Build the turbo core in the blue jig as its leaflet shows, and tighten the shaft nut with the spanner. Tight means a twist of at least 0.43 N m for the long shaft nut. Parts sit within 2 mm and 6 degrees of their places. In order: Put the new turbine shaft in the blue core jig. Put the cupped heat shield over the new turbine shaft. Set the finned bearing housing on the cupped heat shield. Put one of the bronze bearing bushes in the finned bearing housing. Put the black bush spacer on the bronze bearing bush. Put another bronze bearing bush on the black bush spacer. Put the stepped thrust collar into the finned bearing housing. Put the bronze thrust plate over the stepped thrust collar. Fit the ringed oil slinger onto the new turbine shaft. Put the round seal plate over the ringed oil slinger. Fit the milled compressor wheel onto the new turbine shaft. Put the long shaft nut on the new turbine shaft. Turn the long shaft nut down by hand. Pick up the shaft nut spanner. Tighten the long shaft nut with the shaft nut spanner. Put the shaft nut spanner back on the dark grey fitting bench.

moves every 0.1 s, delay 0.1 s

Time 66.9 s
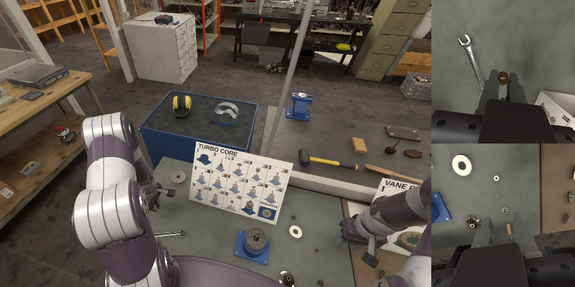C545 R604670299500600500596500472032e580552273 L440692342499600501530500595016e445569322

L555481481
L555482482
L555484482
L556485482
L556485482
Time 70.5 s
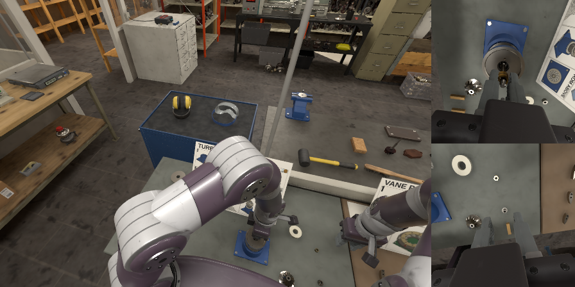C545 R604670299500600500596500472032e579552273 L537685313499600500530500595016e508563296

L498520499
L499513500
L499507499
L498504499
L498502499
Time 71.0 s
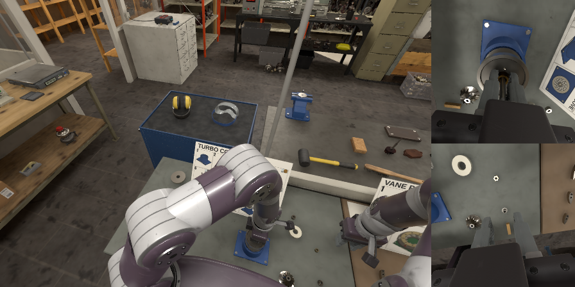C545 R604670299500600500596500472032e579552273 L537693313500600500530500595016e513570299

hold
hold
L499499499500500500512
hold
hold
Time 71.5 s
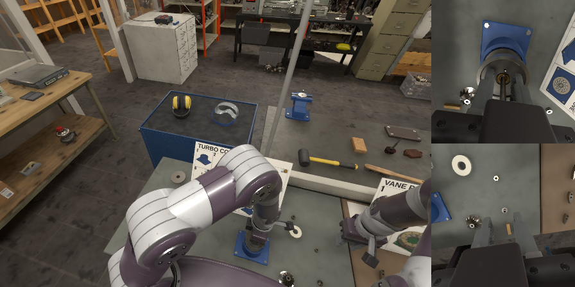C545 R604670299500600500596500472032e579552273 L537693313500600500530500595028e513571299

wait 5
L498499499
hold
hold
hold
R498497499 L499496500
R498491499e500492500 L499490500e501491501
R499484499e500485501 L498484499e501484501
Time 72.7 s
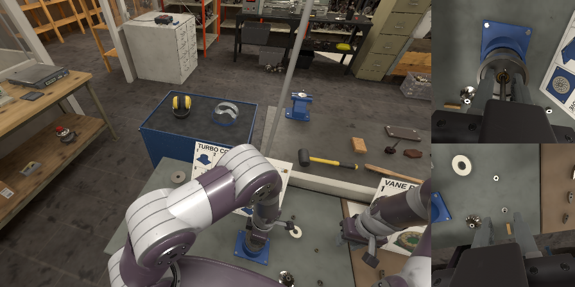C545 R604669299500600500596500472032e579552273 L537693313500600500530500595028e513571299

R499482499e501483501 L498483499e502483501
R498488499e501488501 L498489499e501489500
hold
hold
hold
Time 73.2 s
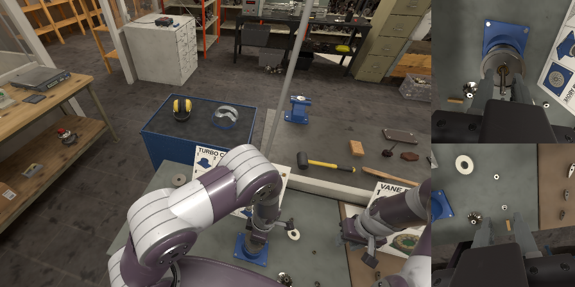C545 R604670299500600500596500472032e580552273 L537694313500600500530500595028e513571299

hold
hold
L498487499
L497474500500501500540
L490464505500507500540
L480463511500516500540
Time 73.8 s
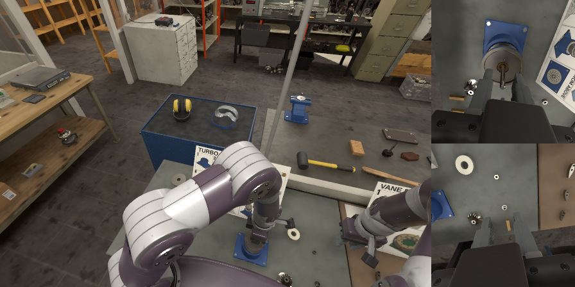C545 R604670299500600500596500472032e579552273 L536689313500600500531500595046e511567298

L467471521500523500526
L458483527500527501500
L453491531500530501500
L452495532500530501500
L452498532501530501500
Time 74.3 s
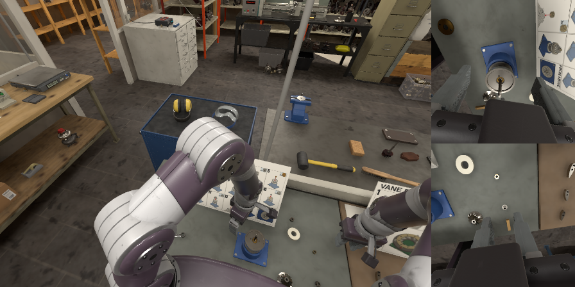C545 R604670299500600500596500472032e580552273 L521676324501600500566500575094e496557302

L452499531501530501500
L452499531501530502500
L451499532501530502500
L451500533502530501500
L452501532501530501500
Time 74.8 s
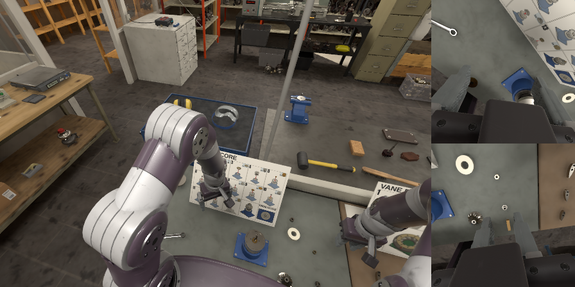C545 R604670299500600500596500472032e580552273 L497676341501600499595500531094e482556311

L452501531501530502500
L454501530501529502500
L461500525501524501500
L469500519501518501500
L482500510501510501500
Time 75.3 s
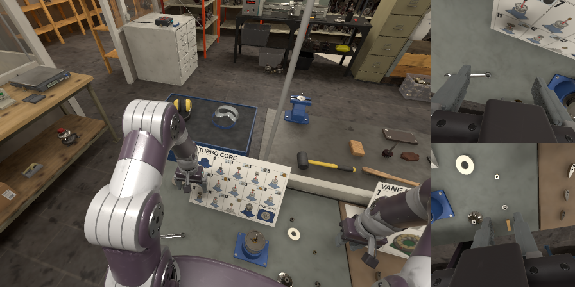C545 R604670299500600500596500472032e580552273 L474676356501600499598499481094e469559319

L493500503
hold
hold
R500499499
hold
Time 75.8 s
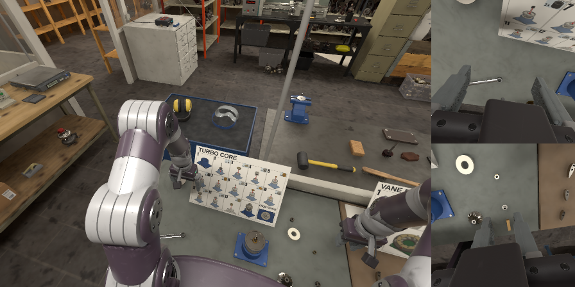C545 R604670299500600500596500472032e580552273 L470676359500600500596500473094e467560321

hold
L501499499
hold
hold
hold
L499500499 B499501499
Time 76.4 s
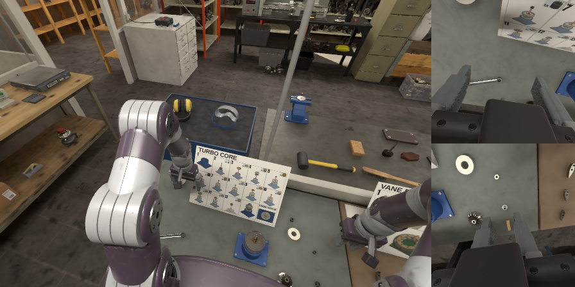C545 R604670299500600500596500472032e580552273 L470676359500600500596500473094e467560321

B492506489
B480515473
B469523458
B464527451
B467525456
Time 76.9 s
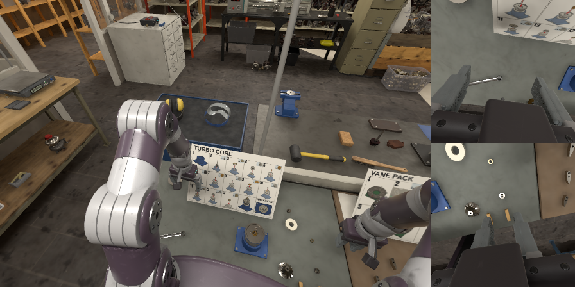C546 R603670298500600500596500472032e579552273 L469677357500600500596500473094e465559319

B477517470
hold
L506502508
hold
hold
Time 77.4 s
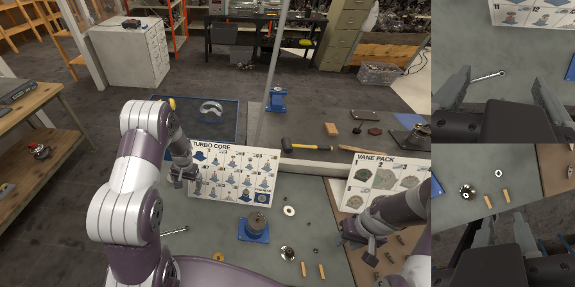C545 R604670300500600500596500472032e581553273 L471677359500600500596500473094e468560321

hold
hold
hold
hold
hold
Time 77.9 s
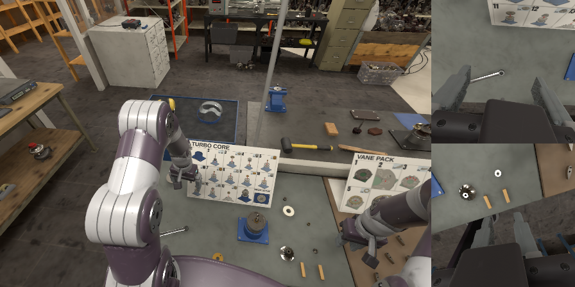C545 R604670299500600500596500472032e580552274 L470676359500600500596500473094e468560322

hold
R500509503500513500500
R500518505500526500500
R500524508501534500500
R501527510501538500500
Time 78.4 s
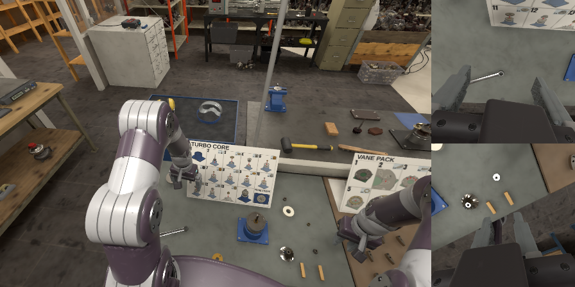C545 R604675301500600500587500450032e582555276 L470677359500600500596500473094e467560321

R501529510501539500500
R501529509501539500500
R501528508501539500500
R501528506501539500500
R500529505501540500500
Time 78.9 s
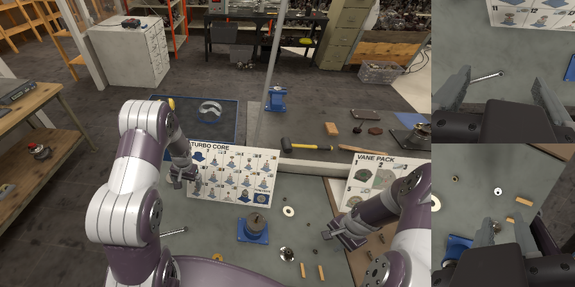C546 R605690306500600499534500406032e587567285 L470677359500600500596500473094e467560321

R500530505501537500500
R501536504501527500500
R501540503501516500500
R500538502
R500529501501502499500
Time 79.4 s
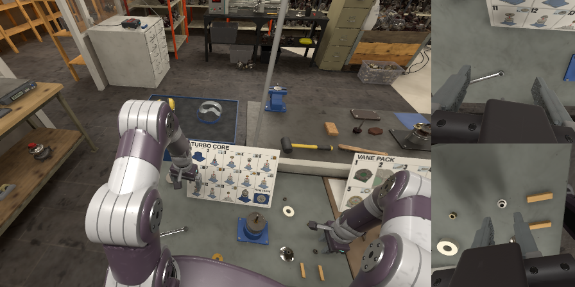C546 R605707308499600499487499401032e593583293 L470677359500600500596500473094e467560321

R499516499
R499505499
hold
hold
R499506500
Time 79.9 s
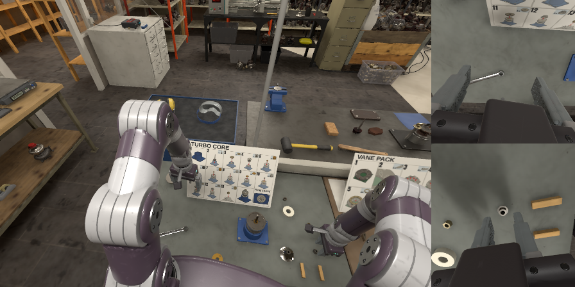C545 R605715309500600500485500401032e594590295 L470677359500600500596500473094e467560321

R499514500
R499518500
R499517500
R499513499
R499509499
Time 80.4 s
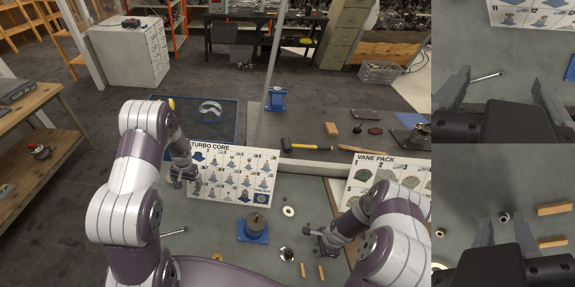C546 R605723309500600500485500401032e595596297 L470677359500600500596500473094e467560321

R499505499
R499503499
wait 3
R500499499500500500468
hold
hold
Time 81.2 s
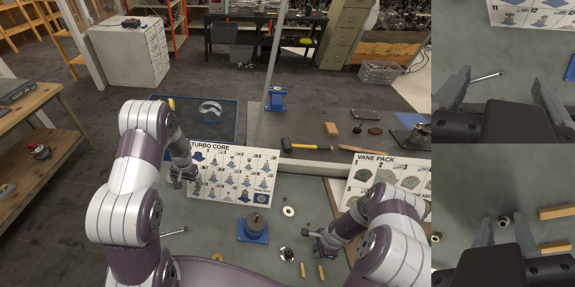C546 R605725309500600500485500401032e595599297 L470677359500600500596500473094e467560321

hold
hold
hold
hold
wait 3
R497489500
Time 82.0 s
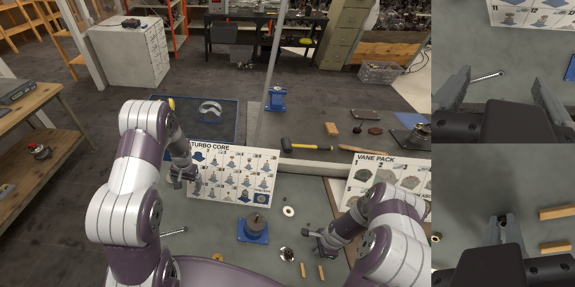C546 R605725309500600500485500401012e595599297 L470677359500600500596500473094e467560321

R493477502
R483467505
R473463507
R465462510
R462463512
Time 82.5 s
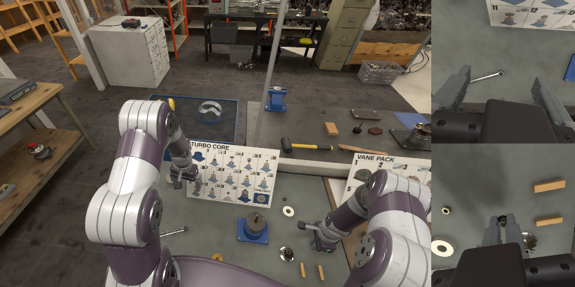C546 R599713311501600501485501401012e589588297 L470677359500600500596500473094e467560321

R461465513
R460466512
R459467512
R458468512
R457469513
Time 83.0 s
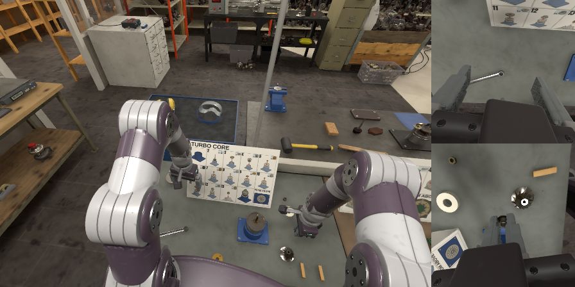C546 R577694318501600500485500401012e571572297 L470677359500600500596500473094e467560321

R456470514500500502500
R456472514
R455473514
R454478514
R455485513
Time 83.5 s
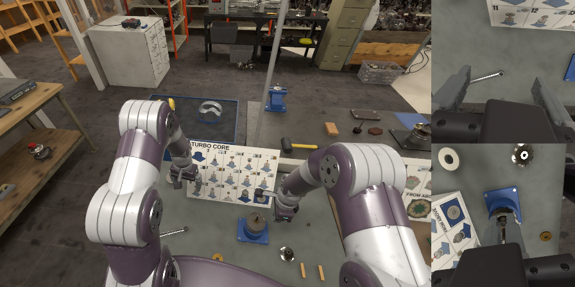C546 R555680326501600500485500401012e555561293 L470677359500600500596500473094e467560321

R466499510
R478511507
R490511503
hold
hold
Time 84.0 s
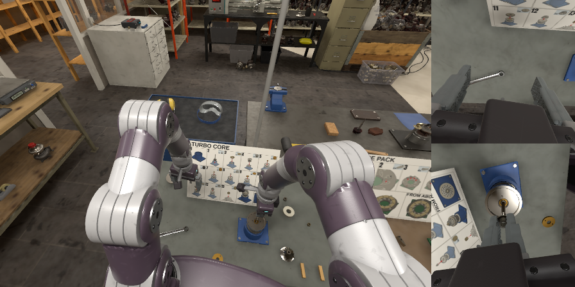C546 R543681330500600500485500401012e547563295 L470677359500600500596500473094e467560320

hold
hold
hold
hold
hold
hold
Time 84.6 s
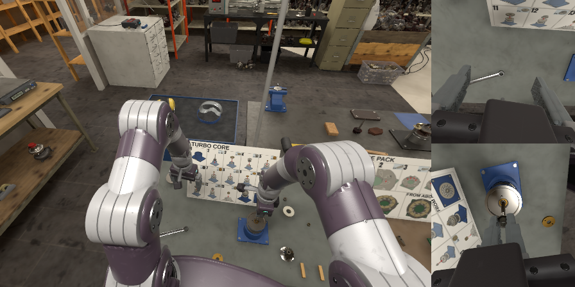C546 R543681330500600500485500401012e547563295 L470677359500600500596500473094e467560321

hold
R500502499
R500504499
R500506499
R500506499
R500506499
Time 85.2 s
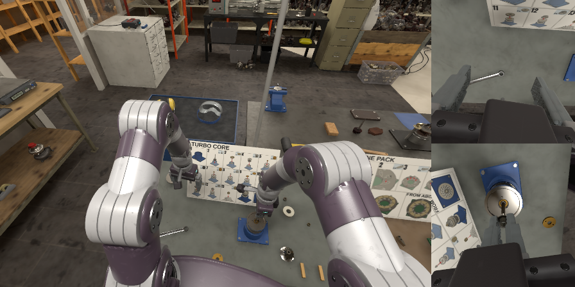C546 R543683330500600500485500401012e547564296 L470677359500600500596500473094e467560321

R500505498
R501503498
hold
hold
hold
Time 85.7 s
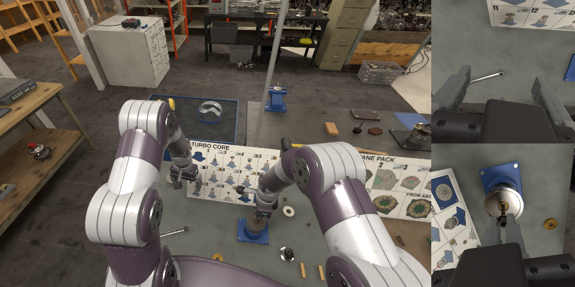C546 R543685330500600500485500401012e547566297 L470677359500600500596500473094e467560321

R500504499
R500511499
R500520499
R501525499
R501522499
R500517499
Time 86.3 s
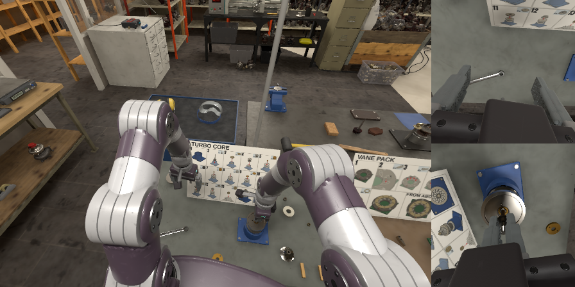C546 R543693330500600500485500401012e546571301 L470677359500600500596500473094e467560321

R500511499
R500507498
R501504499
R501502499
hold
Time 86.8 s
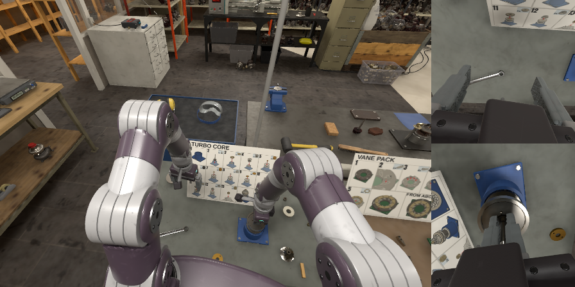C546 R543699330500600500485500401012e546576304 L470677359500600500596500473094e467560321

R500500499
hold
hold
hold
R501499499500500500514
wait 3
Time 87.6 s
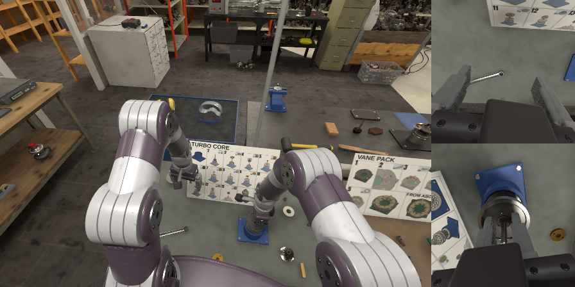C546 R543699330500600500485500401026e546576304 L470677359500600500596500473094e467560320

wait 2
R500487498
R500474498
R499460499500497500500
R495456499500492500534
R481471498500479500500
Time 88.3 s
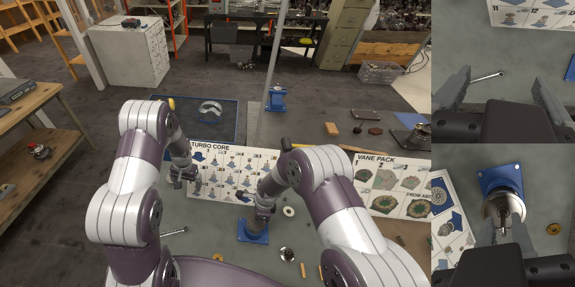C546 R543692330500600500486500401026e546569299 L470677359500600500596500473094e467560320

R466491497500467500500
R458508494499460499500
R458516490499459500500
R461521485500459500500
R464524481500459501500
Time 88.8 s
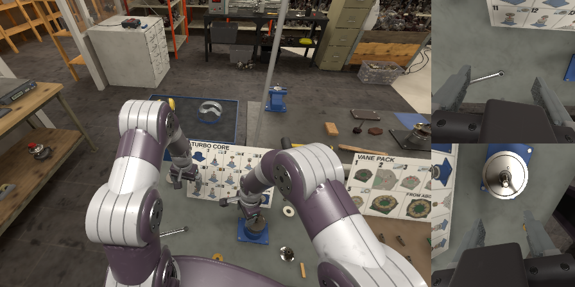C545 R529685329501600500534500406060e536567297 L470677359500600500596500473094e467560321

R468525477500459501500
R471527474500460501500
R474528471500463500500
R476529468500469500500
R478532465500481501500
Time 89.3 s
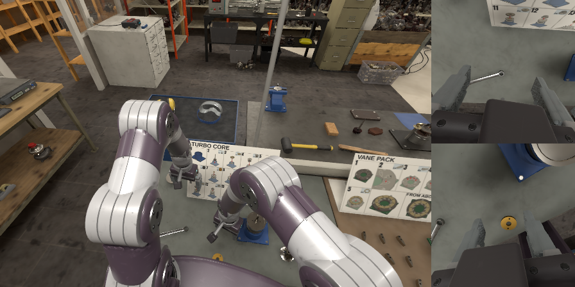C545 R512698319500600500587500451060e523576296 L470677359500600500596500473094e467560321

R483533465
R489530470
R494525479
R498515488
hold
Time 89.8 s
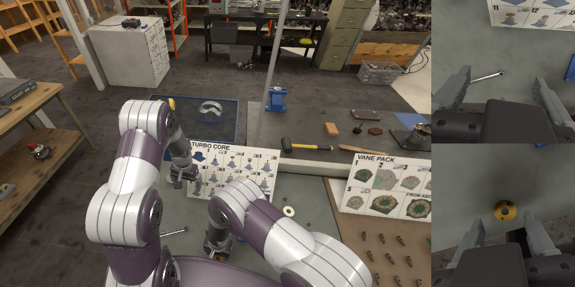C545 R503714303500600500596500472060e511588293 L470677359500600500596500473094e468560321

hold
hold
R501506499
R502514499e502515499 Le500500501
R503518498e504519497 Le500500502
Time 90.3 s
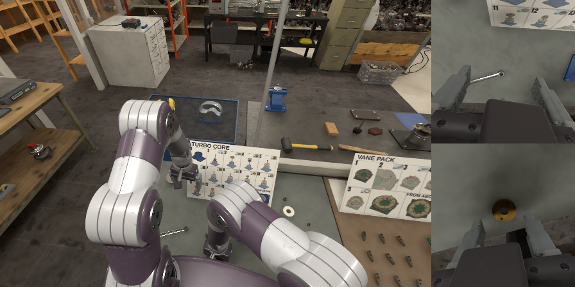C545 R503717302500600500596500472060e511591293 L470677359500600500596500473094e467560321

R502517498e503518497 Le500500502
R501513499e501514499 Le500500502
R500509499
R500505499
R501503499
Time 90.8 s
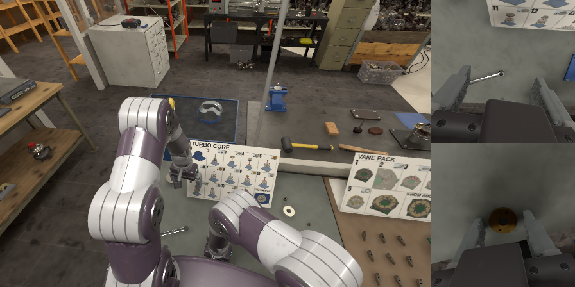C546 R503724302500600500596500472060e511598292 L470676359500600500596500473094e467559321

R501501499
hold
hold
R500499499500500500460
R500499499500500500460
R501499499500500500460
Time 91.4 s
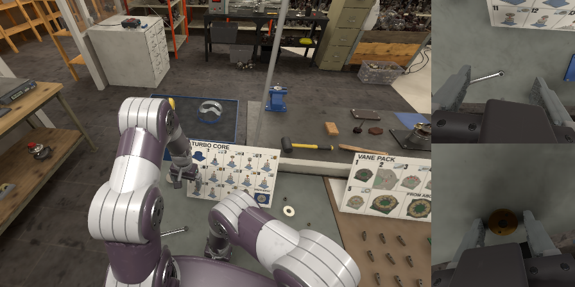C545 R503725302500600500596500472051e511599292 L470676359500600500596500473094e468559321

R501499499501500500490
R501499499501500500490
R500499499500500500490
hold
hold
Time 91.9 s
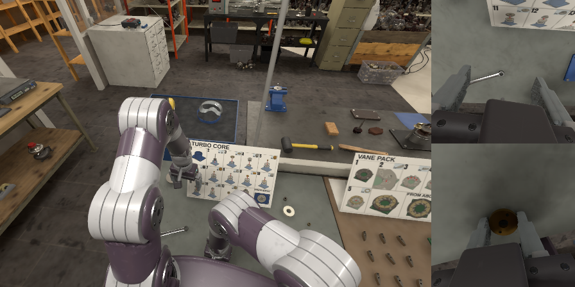C545 R503725302500600500596500472042e511599292 L470676359500600500596500473094e468559321

hold
hold
hold
R501487499
R502474502
R504461509
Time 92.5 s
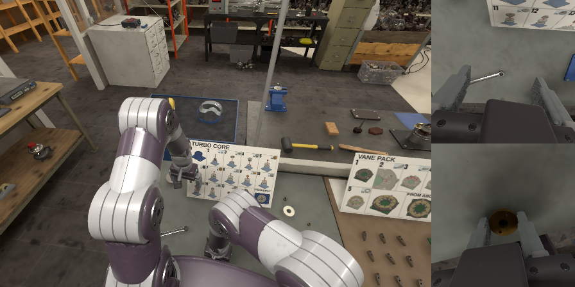C546 R503724302500600500596500472042e512597292 L470676359500600500596500473094e468559321

R506454516
R510452523500503500500
R515455528500508500500
R520457530500516499500
R524459530500522499500
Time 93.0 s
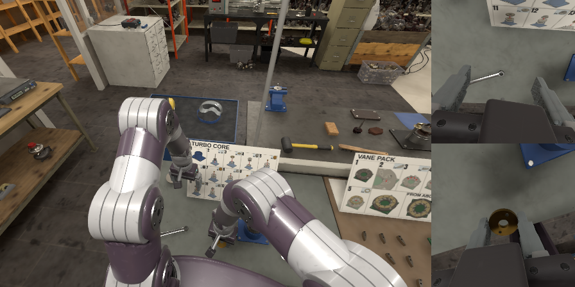C545 R508699313499600500594501465042e521578291 L470676359500600500596500473094e467559321

R528461529500525499500
R533463527500527499500
R539466523500527499500
R544470520500527500500
R548478514500526500500
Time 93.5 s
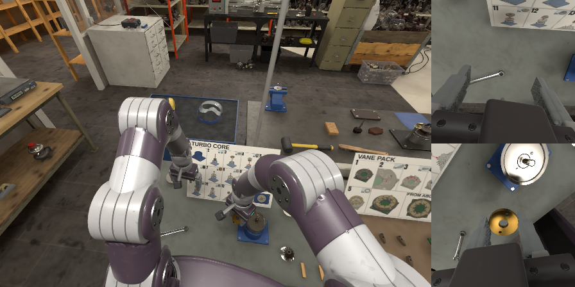C546 R524681327499600500569501427042e535565291 L470676359500600500596500473094e467559321

R549487509500525499500
R539502503500521499500
R525513500500517499500
R512513499500510499500
hold
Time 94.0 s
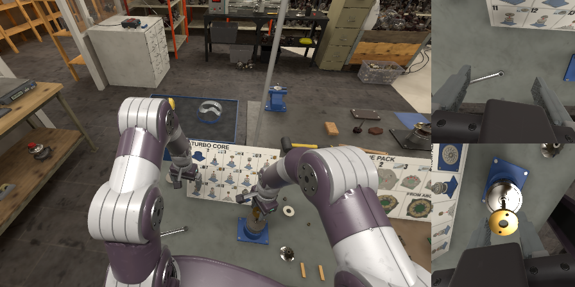C545 R542680330499600500537500407042e546563293 L470676359500600500596500473094e467559321

hold
hold
hold
hold
R501502499
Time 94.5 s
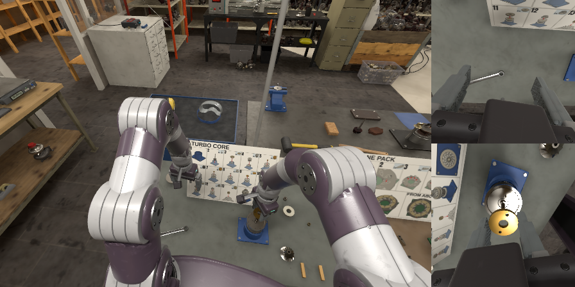C546 R542681330500600500536500407042e547564293 L470676359500600500596500473094e467559321

R501505499
R501508499
R500511499
R500518499
R500524498
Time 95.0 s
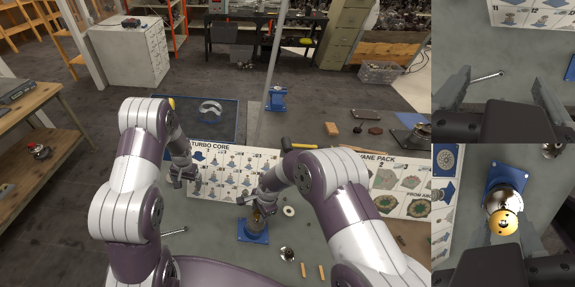C546 R542685331500600500536500407042e547566295 L470676359500600500596500473094e467559321

R500525498
R500522499
R501516499
R501511498
R500506498
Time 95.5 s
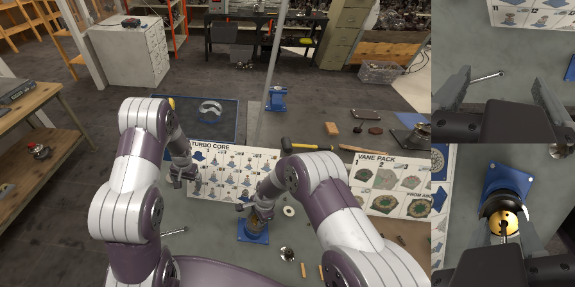C546 R543697330500600500536500407042e546575301 L470676359500600500596500473094e467559321

R500503499
hold
hold
hold
R501499499501501500510
R501499499501501500506
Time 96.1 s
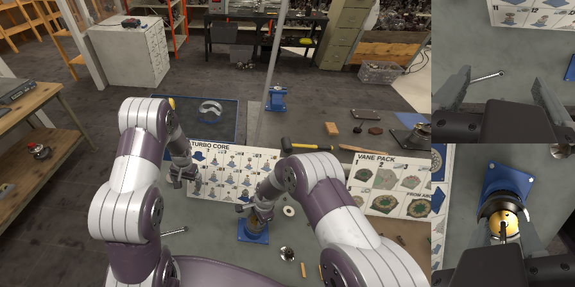C545 R542698330500600500536500407042e546577302 L470676359500600500596500473094e467559321

R500499499500500500500
R500499499
hold
hold
hold
R500487499
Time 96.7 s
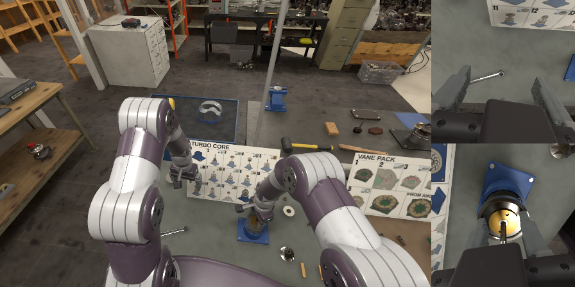C546 R542698330500600500536500407048e546577301 L470676359500600500596500473094e467559321

R501474499
R502460499500498500500
R506455502500496500486
R519465514500490500500
R533484525499485499500
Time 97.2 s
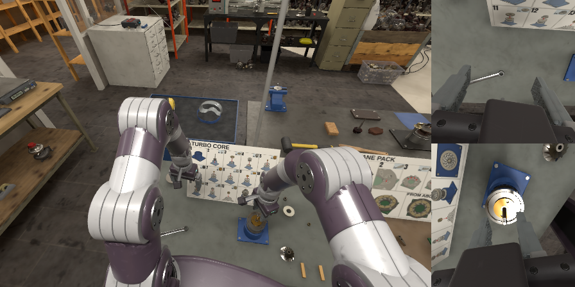C546 R543683331500600501538501408039e547566295 L470676359500600500596500473094e467559321

R541500533499482499500
R543509535500481499500
R542514534500481500500
R541517532501481499500
R541521530501481499500
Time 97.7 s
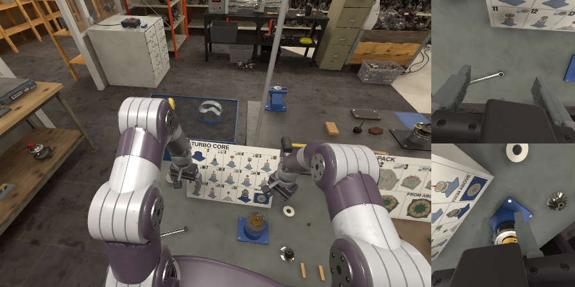C546 R564684348499600499567500426034e558572302 L470676359500600500596500473094e467559321

R539524529501481499500
R537528529501481499500
R535532527501481499500
R530539523501481499500
R524542518501482499500
